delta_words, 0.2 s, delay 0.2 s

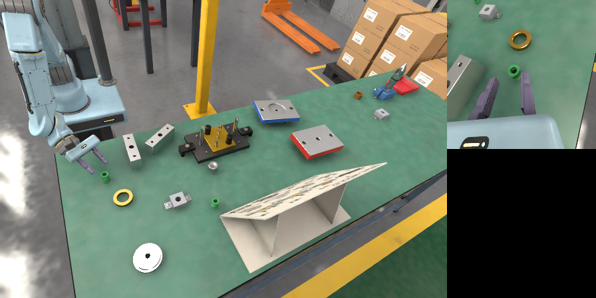R -331 709 496, 73 51 -46, -53 1 -85, 40. Camera 765, 10 74 66, 99 -13 0

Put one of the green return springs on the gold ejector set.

R right 3 down 3 near 1 tipaway 0
